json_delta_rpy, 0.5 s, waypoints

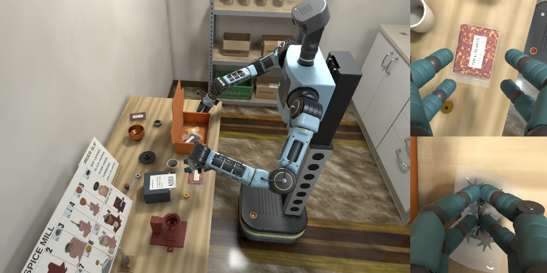R 510 -202 829, 47 0 -88, 0 -100 0, 0, tips 19 -4 133, 19 8 133, -19 8 133, -19 -9 133. L 475 288 915, 10 -46 -88, -98 -22 0, 50, tips 19 34 131, 19 -33 131, -19 -33 131, -19 33 131. Base. Camera 375 1048 1862, 6 -71 -70, -100 -9 0

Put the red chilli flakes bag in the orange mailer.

{"right": {"position": {"x": 0.2, "y": -0.4, "z": 12.5}, "thumb": {"thumb_x": 0.0, "thumb_y": 13.0, "thumb_z": -7.0}, "index": {"index_x": 0.0, "index_y": -20.0, "index_z": -10.0}, "middle": {"middle_x": 0.0, "middle_y": -17.0, "middle_z": -9.0}, "ring": {"ring_x": 0.0, "ring_y": 18.0, "ring_z": -9.0}}, "left": {"position": {"x": 0.3, "y": -0.3, "z": 0.0}, "grip": 0.46, "thumb": {"thumb_x": 0.0, "thumb_y": 0.2, "thumb_z": 0.0}, "index": {"index_x": 0.0, "index_y": -0.9, "index_z": 0.0}, "middle": {"middle_x": 0.0, "middle_y": -0.4, "middle_z": 0.0}, "ring": {"ring_x": 0.0, "ring_y": 0.4, "ring_z": 0.0}}, "base": {"forward": 0.1, "left": -0.1, "turn_left": 0.0}}
